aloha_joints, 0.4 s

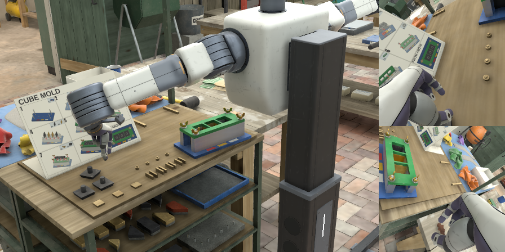R joints 41 100 -65 121 106 -31 -33, 390 -384 203, 0 0 -100, 75 67 0, 11, tips 15 29 125, 15 66 126, 7 44 74, -10 40 66, -21 39 60. L joints 56 70 -84 96 97 -32 -35, 503 326 86, 0 0 -100, -66 75 0, 17, tips 15 -25 125, 16 -69 125, 7 -44 74, -10 -41 66, -22 -39 59. Torso joints 815. Base. Camera -837 1092 861, 69 -59 -41, -67 -75 -4
[0.969, 1.216, -1.462, 1.674, 1.693, -0.561, -0.614, 0.18, 0.015, -0.025, 0.125, 0.016, -0.069, 0.125, 0.007, -0.044, 0.074, -0.010, -0.041, 0.066, -0.022, -0.039, 0.059, 0.709, 1.753, -1.139, 2.109, 1.848, -0.547, -0.582, 0.12, 0.015, 0.029, 0.125, 0.015, 0.066, 0.126, 0.007, 0.044, 0.074, -0.010, 0.040, 0.066, -0.021, 0.039, 0.060, 0.815, 0.000, 0.000, 0.000]

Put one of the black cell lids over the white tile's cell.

[0.913, 1.206, -1.395, 1.482, 1.867, -0.576, -0.800, 0.18, 0.015, -0.024, 0.125, 0.015, -0.068, 0.125, 0.006, -0.044, 0.074, -0.010, -0.041, 0.065, -0.021, -0.039, 0.059, 0.709, 1.753, -1.139, 2.109, 1.849, -0.547, -0.583, 0.12, 0.015, 0.028, 0.125, 0.015, 0.065, 0.126, 0.007, 0.044, 0.073, -0.010, 0.040, 0.066, -0.021, 0.039, 0.060, 0.815, 0.000, 0.000, 0.000]
